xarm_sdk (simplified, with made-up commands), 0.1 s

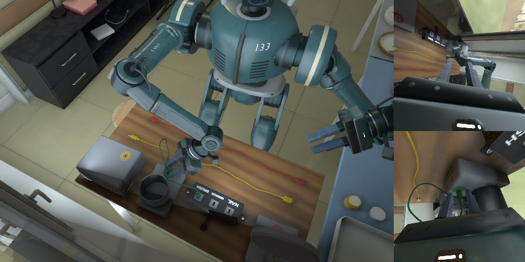R 450 -116 63, 39 -57 -73, 82 57 -1, 29. L 354 268 321, 44 -78 -45, -8 -53 84, 32. Base. Camera 797 154 936, -50 -24 -83, -38 92 -3
right.set_servo_cartesian([450.0, -116.2, 63.2, -178.8, 43.5, 125.9])
right.set_gripper_position(226)
left.set_servo_cartesian([353.6, 268.3, 320.6, 118.1, -17.3, 20.6])
left.set_gripper_position(245)
base.move(0.0, 0.0, 0.0)

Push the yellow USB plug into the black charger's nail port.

right.set_servo_cartesian([446.0, -109.6, 72.2, -178.8, 43.5, 125.9])
right.set_gripper_position(268)
left.set_servo_cartesian([331.4, 278.8, 344.8, 124.6, -15.9, 18.2])
base.move(0.1, 0.0, 0.0)
